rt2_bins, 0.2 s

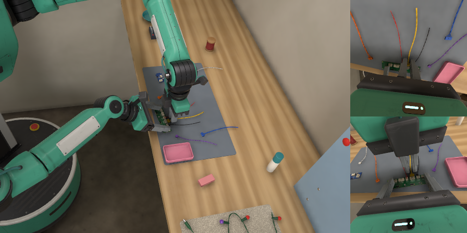R 613 292 16, 52 66 -54, 78 -62 0, 85. L 644 315 23, -2 -1 -100, 79 -62 0, 10. Camera 921 -278 870, -25 56 -79, 84 53 10

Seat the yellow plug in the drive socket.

0 128 128 128 128 128 128 58 128 128 128 128 128 128 241
